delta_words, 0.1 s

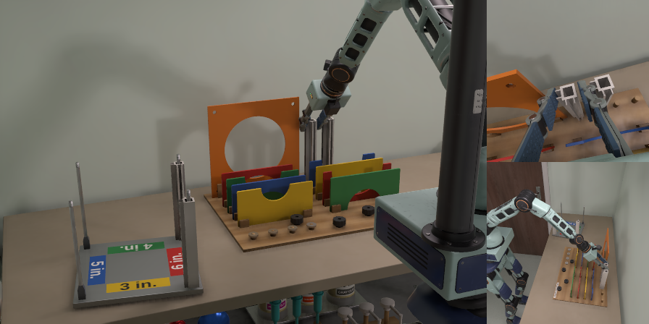R 178 505 1737, -21 71 67, 95 0 31, 37. Base. Camera 696, -1 33 94, 100 2 0

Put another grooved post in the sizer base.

R left 1 close 37 B500500500
